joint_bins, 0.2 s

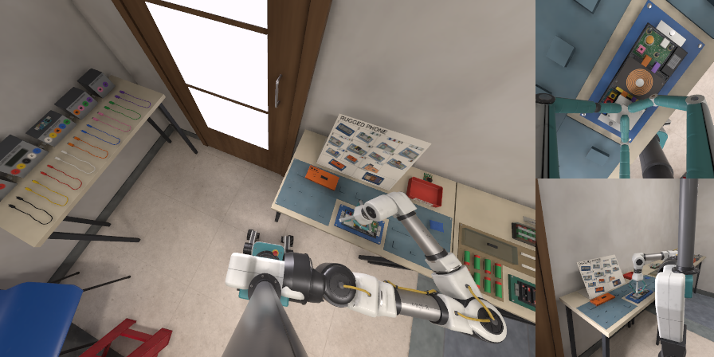R joints 93 98 -92 130 -96 88 44, 315 -395 14, 1 -6 -100, -98 21 -2, 12, tips 0 -13 168, 11 6 168, -11 6 168. Torso joints 273. Base. Camera 119 -2 949, 36 6 -93, 15 -99 -1

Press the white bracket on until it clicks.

127 128 128 128 133 125 128 5 128 129 128 127 128 128 130 127 128 128 128 128 128
